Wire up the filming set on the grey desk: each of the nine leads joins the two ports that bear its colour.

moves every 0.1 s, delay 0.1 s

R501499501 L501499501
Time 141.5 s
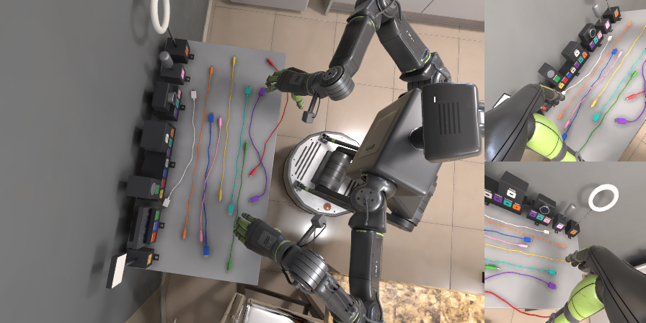C582 R534711330500600499414500551096t515488623i521606624m504606625r487607622l472604602e595677383 L515701231500600500586499450096t515512623i521394624m504394625r487393622l472396602e579694174

Lm500502500
Li498500500m500519499r500511501l500502501
Li496500500m500544485r500542494l502524507
Li495500500m501554462r502563467l506554496
Lm502539457r503549448l507560468
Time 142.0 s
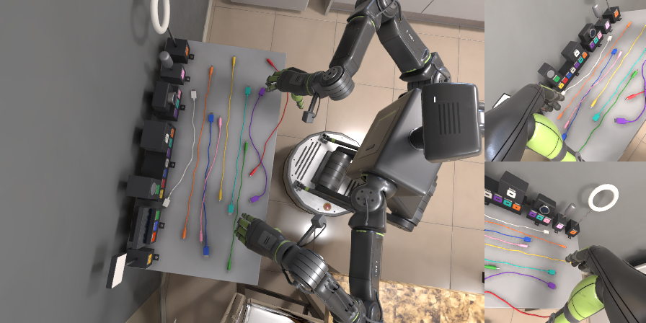C582 R534711330500600499414500551096t515488623i521606624m504606625r487607622l472604602e595677383 L515701231500600500586499450085t515512623i518395624m504429616r487425619l473412608e579694174

Li498500500m502516470l505537455
Lm501504488l501510466
Lm500501494l500500486
Lm500500496r500500498l500498495
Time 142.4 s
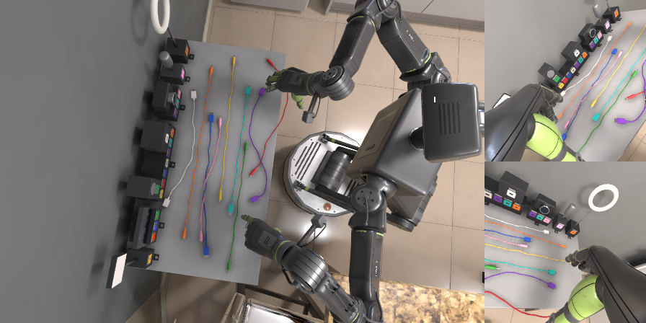C582 R534711330500600499414500551096t515488623i521606624m504606625r487607622l472604602e595677383 L515701231500600500586499450072t515512623i515395624m506456578r490460571l478462564e579694174

Rm500498500 Lm500500497r500499496l500499497
Ri498500500m500481499r500489501l500498501
Ri496500500m500456485r500458494l502476507 Lr500500498
Ri495500500m502446462r502437467l506446496
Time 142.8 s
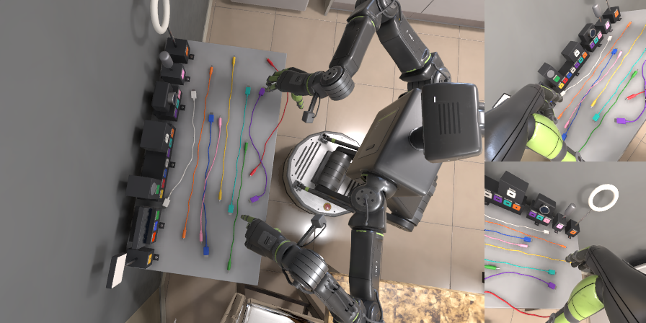C582 R534711330500600499414500551096t515488623i520606624m504593625r487598622l472602604e595677383 L515701231500600500586499450072t515512623i515394624m506456575r490459567l478461560e579694174

Rm502460457r503451448l507440468
Ri498500500m502484470l505463455
Rl501490466
Rm500499494l500500486
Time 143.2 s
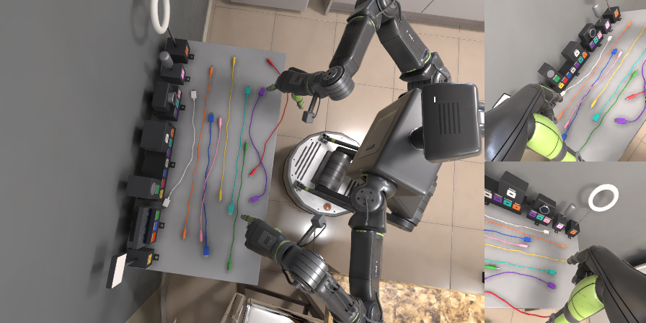C582 R534711330500600499414500551071t515488623i516605624m506544579r490540572l479537570e595677383 L515701231500600500586499450072t515512623i515394624m506456575r490460567l478461560e579694174

Rt500501500i500499500m500500496r500501495l500501494 Lt500499500i500501500
Rt500512501i500489501m500500497 Lt500488502i500511502
R502500500t500515501i500487501e502495498 L502499500t500488501i500513501
Rt500514501i500485501r500500499e503494498 Lt500486501i500515501
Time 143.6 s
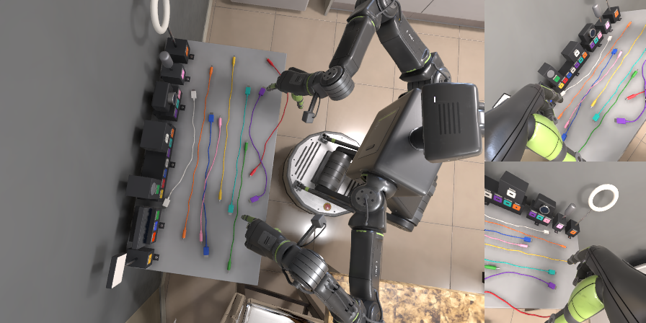C582 R534711330500600499414500551060t515495624i515598625m506544575r490540567l479539560e595677383 L515701231500600500586499450061t515505624i515402625m506456575r490460567l478461560e580694174

Rt500513500i500486500 Lt500489500i500512500
Rt500513500i500487500 L501498501t500488500i500512500
R501499501t500513500i500488500 Lt500488500i500511500
Rt500511500i500488500 Lt500489500i500512500
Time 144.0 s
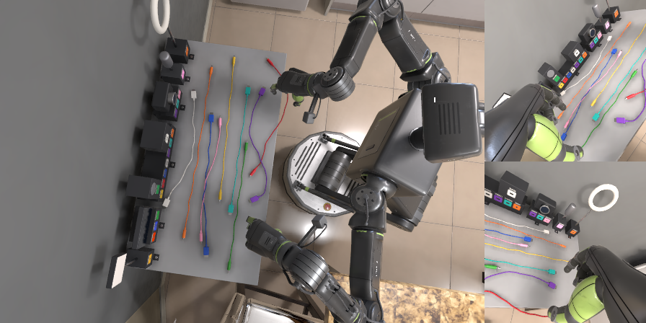C582 R535711330500600500414500551034t515512624i515580625m506544575r490540566l479539560e596676383 L515701230500600500586499450037t515490625i515419625m506456575r490460567l478461560e580694174

Rt500509500i500489500 Lt500491500i500512500
Rt500509500i500495500 Lt500491500i500505500
R501498501t500502500i500496500 L501498502t500491500i500505500
Rt500504500 Lt501490498i501513497m500500499r500500498l501500499
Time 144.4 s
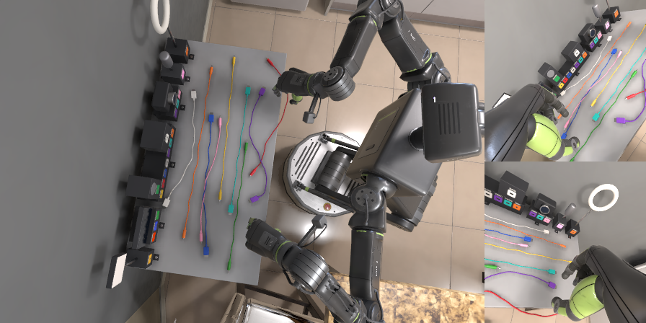C582 R535711330500600500414500551017t515524625i516569625m506544574r490540566l479539560e596676383 L515701230500600500586499450020t515478625i516430626m506456574r490460567l478461560e580694174

R501499502t500503499i500495499 Lt500497500i500503500m500500499r500500499l501500500
Rt501512497i501488497m500500497r500500497l501501498 Lt501488497i501511497m500500498r500500498l500500499
Rt500505499i500496499m500500499r500500499l500500499 Lt499502500i499495501m500500501r500500501l500500501
R501499500t499498501i499503501m500500501r500500501l500500501 L501498501m500500501r500500501l500500501
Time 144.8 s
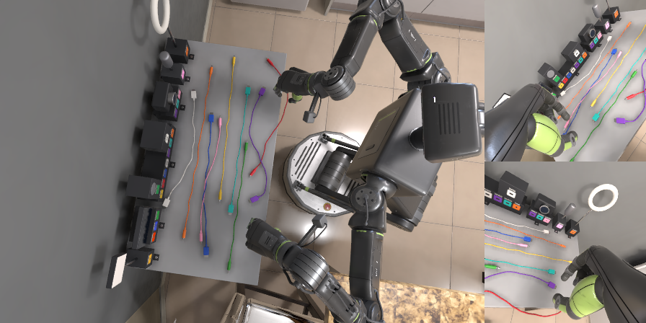C582 R535710330500600499414500551006t516531623i516560624m506544573r490540565l479539559e596676383 L516701231500600500586499450004t516467623i516440624m506456573r490460565l479461559e580694174

R501495500i499507502l500500501e499495499 L501495501l501500500e501496500
R501489501e499489499 L501489501t500502501e501490500
R501482501e499483499 L501482501e500483500
R501477501t500499500e500479499 L501476501e499479500
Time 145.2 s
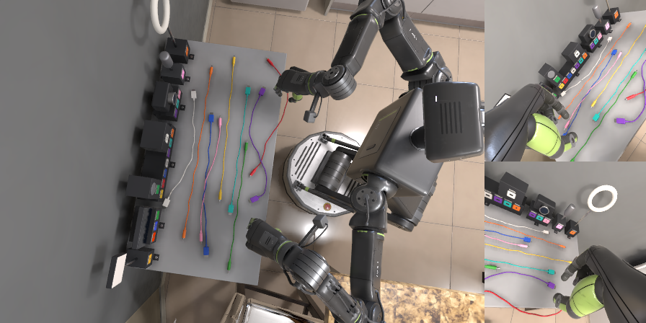C582 R535707330500600500414500551013t515527624i515566625m506544574r490540566l479539560e596671383 L516698231500600500586499450013t515473624i515433625m506456574r490460566l479461560e580690174

R500473501e500476497 L500471501e498477501
R500475501e500477498 L500474501e498478501
R501479501e499479499 L501479501e500480500
R501478501e499479499 L501478501e500479500
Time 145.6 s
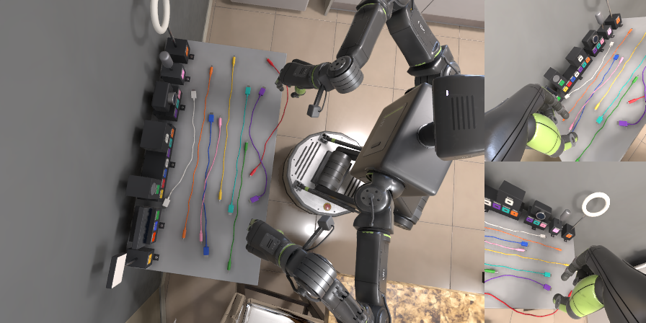C582 R535697330500600499414500551013t515527624i515566626m506544574r490540566l479539560e596662382 L515687231501600500586499450013t515473624i515433625m506456574r490460566l479461560e579680174

R501477501e499478499 L501477501e500479500
R501479501e499478499 L501478501e500479500
R501479501e499478499 L501477501e500479500
R501478501e499478499 L501477501e500479500
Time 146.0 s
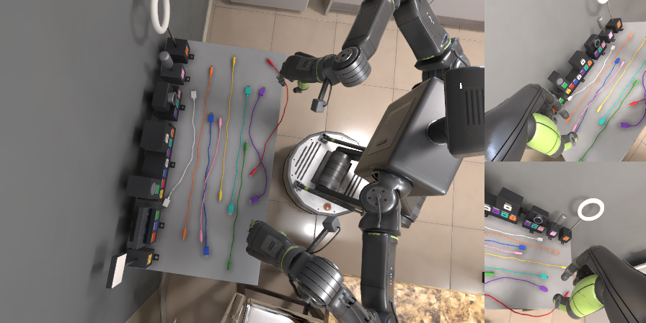C582 R535687330500600500414500551013t515527624i515566626m506544574r490540566l479539560e596652383 L515678231501600500586499450013t515473624i515433625m506456574r490460566l479461560e579671174

R501477500e499478499 L501477501e501479500
R502477500e499478499 L501477501e501479500
R502480501e499479499 L502479501e501480499
R501485501e499482500 L502484501e503483498
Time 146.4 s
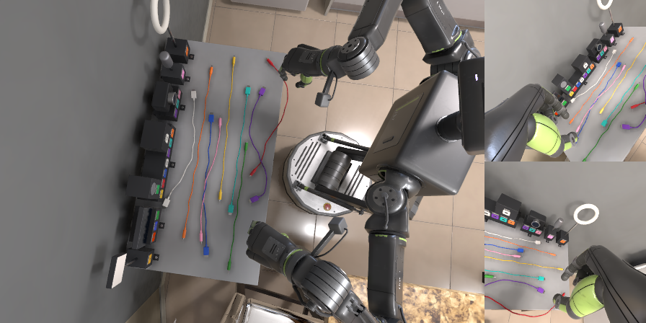C582 R535678330500600499414500551013t515527624i515566626m506544574r490540566l479539560e596643383 L515668231501600500586499450013t515473624i515433625m506456574r490460566l479461560e579661174

R501492501e498489500 L501492501e502490499
L501497500
hold
hold
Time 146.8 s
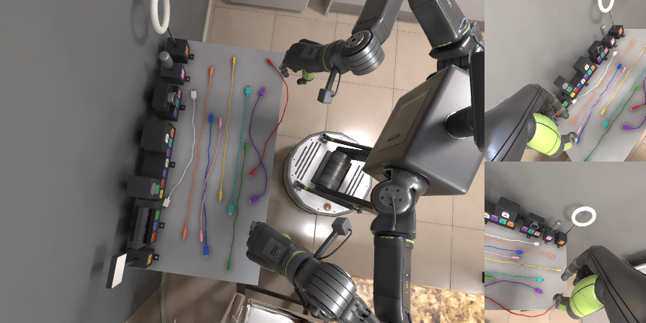C582 R535675330500600499414500551013t515527624i515566626m506544574r490540566l479539560e596640383 L515666231501600500586499450013t515473624i515433625m506456574r490460566l479461560e580659173

hold
hold
B503499505
B511497517
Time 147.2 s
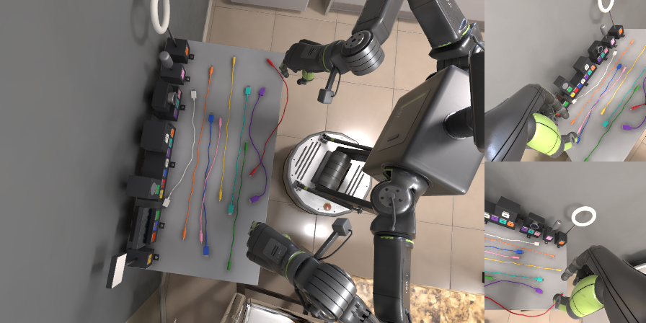C582 R535675330500600500414500550013t515527624i515566626m506544574r490540566l479539560e595640383 L516666230500600500587499450013t515473624i515433625m506456574r490460566l479461560e580659174

B522495534
B532493549
B539492560
B544491566
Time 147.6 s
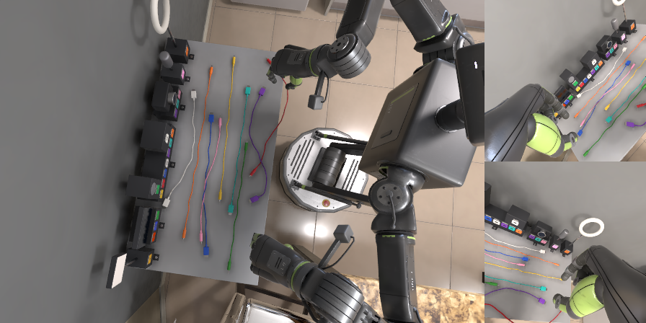C582 R521675325500600499408500538013t515527624i515566626m506544574r490540566l479539560e574640386 L516665223500600500593500462013t515473624i515433625m506456574r490460566l479461560e586658176

B544491567
B542492565
B536493557
B528494544
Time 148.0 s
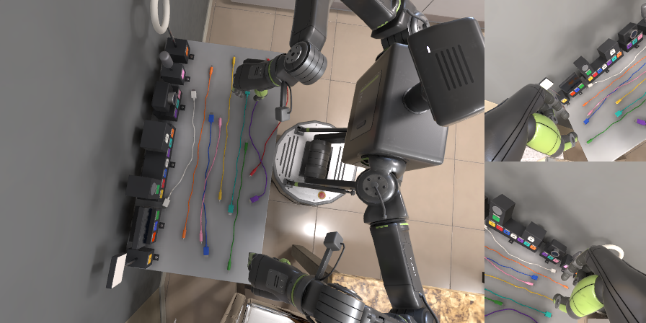C582 R501675314500600499402501520013t515527624i515566626m506544575r490540566l479539560e542640384 L515666214501600500598499481013t515473624i515433625m506456574r490460566l479461560e595659181

B518496528
B508498512
hold
hold
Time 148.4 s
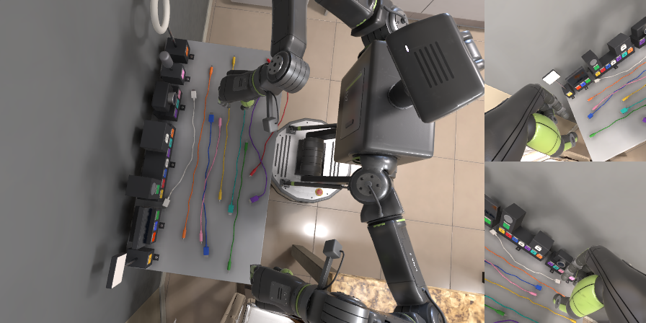C582 R497675311500600500401500515013t515527624i515566626m506544575r490540566l479539560e534640382 L516666211501600500599499486013t515473624i515433625m506456574r490460566l479461560e598659182

hold
hold
hold
hold
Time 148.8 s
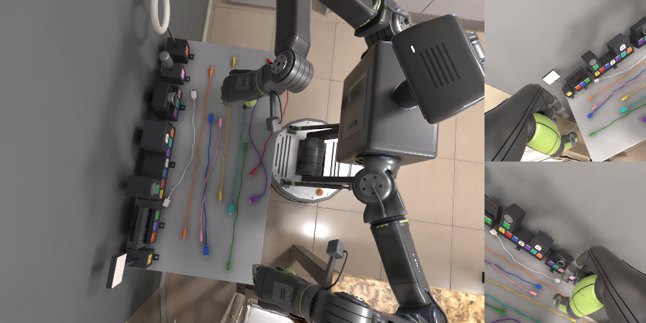C582 R497675311500600500401500515013t515527624i515566626m506544575r490540566l479539560e535640383 L517666211501600500599499485013t515473624i515433625m506456574r490460566l479461560e597658182

hold
hold
hold
hold
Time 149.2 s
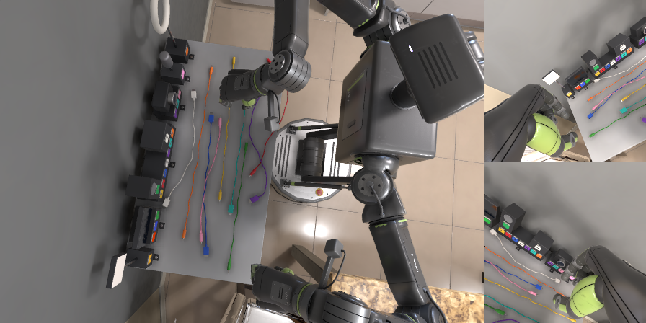C582 R497675311500600499401500515013t515527624i515566626m506544574r490540566l479539560e534640383 L516666211501600500599499485013t515473624i515433625m506456574r490460566l479461560e597659182

R501501499499500499500
R502503497496500498500
R503505494494500497500e499502501
R504507491491500496500e499502502
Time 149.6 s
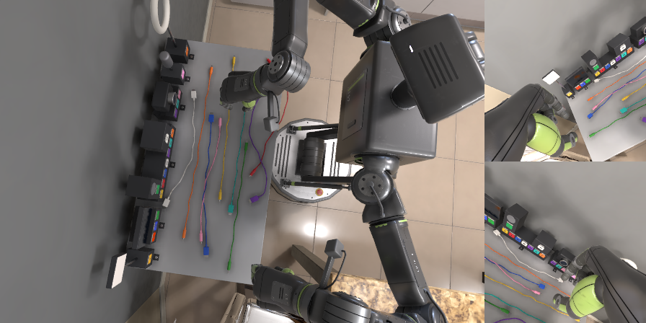C582 R498677309503600495401504515013t515527624i515566626m506544575r490540566l479539560e534641383 L516666211501600500599499486013t515473624i515433625m506456574r490460566l479461560e597658182

R505509487488500495500e498505503
R507510484486500493500e497507504
R509511482484501491500e497508504
R510510479481502489500e497509505
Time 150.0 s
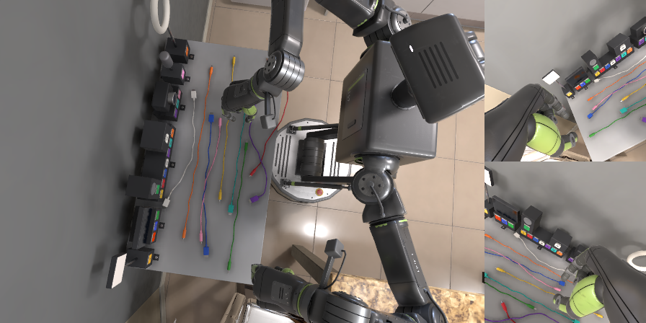C582 R500681301513596475402517513013t515527624i515566626m506544575r490540566l479539560e533644385 L516666211501600500599499486013t515473624i515433625m506456574r490460566l479461560e597658182

R512509477479503487500e497510506
R513507475477504485500e496512507
R514504474474506483500e496514508
R515500474472507480500e496516509
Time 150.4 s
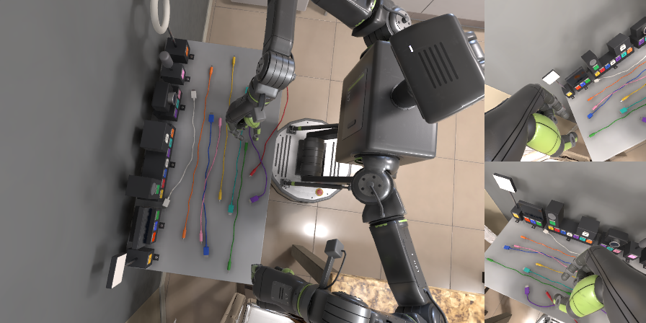C582 R506684288529577443409541509013t515527624i515566626m506544575r490540566l479539560e532649388 L516666211501600500599499486013t515473624i515433625m506456574r490460566l479461560e597658182

R514495475472509477500e497515509
R512490476471511474500e497516509
R509486479469513472500e497518510
R504481483469514469500e498518511
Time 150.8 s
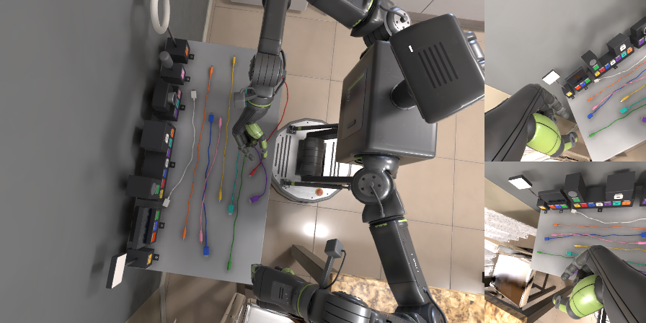C582 R511679276537531413432573497013t515527624i515566626m506544575r490540566l479539560e530656393 L516666211501600500599499486013t515473624i515433625m506456574r490460566l479461560e597658182

R498478488469515467500e498519510
R490476493468517464500e499520511
R483476500468518463500e500521512
R475479508468519461500e500522510
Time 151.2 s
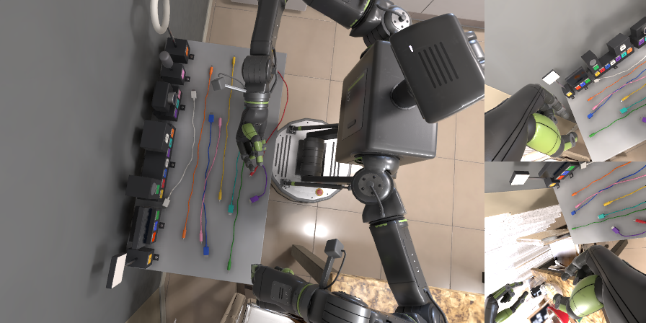C582 R506667272514472405472591469013t515527624i515566626m506544575r490540566l479539560e530664397 L516666211501600500599499486013t515473624i515433625m506456574r490460566l479461560e597659182

R467483515468520460500e501521511
R461489522469520460500
R456497530468521459500
R454507537468522459500
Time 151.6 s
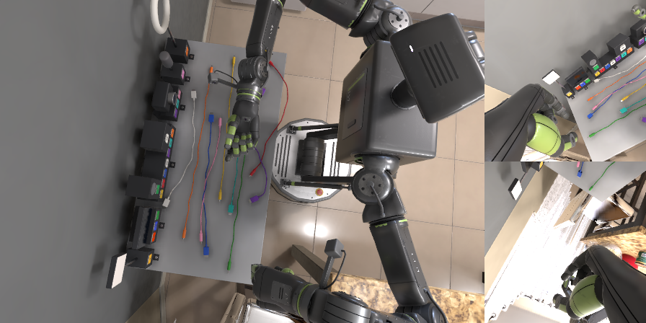C582 R487661282459439432508571430013t515527624i515566626m506544575r490540566l479539560e531673402 L516666211501600500599499486013t515473624i515433625m506456574r490460566l479461560e597658182

R454517544469523461500e505520510
R456526549470524462500e505516510
R462534553471525464500e505517508
R468544556472526466500e506519509
